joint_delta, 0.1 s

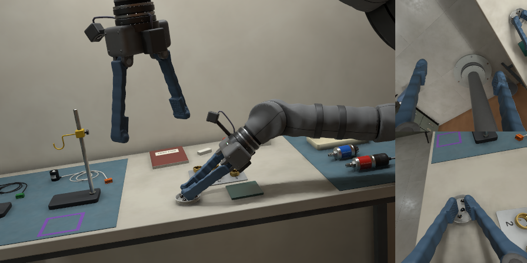R joints 38 0 -50 73 -151 52 -31, 621 195 823, 41 71 -57, 87 -50 0, 13. L joints -27 130 22 115 -84 79 -154, 444 354 1052, 0 0 -100, 21 -98 0, 124. Camera -190 692 1228, 80 -54 -27, -58 -80 -13

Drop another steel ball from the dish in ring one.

R501499498498496501501494
